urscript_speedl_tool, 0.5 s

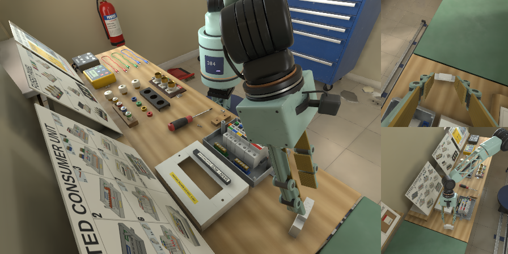R 193 415 231, 32 91 -26, -65 1 -76, 62. Base. Camera 534, -7 67 73, 100 10 0

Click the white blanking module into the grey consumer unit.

speedl(in_tool([-0.004, 0.003, 0.029, 0.00, -0.01, -0.01]), a=5)
rq_move(165)
set_base([0.000, 0.000, 0.000])
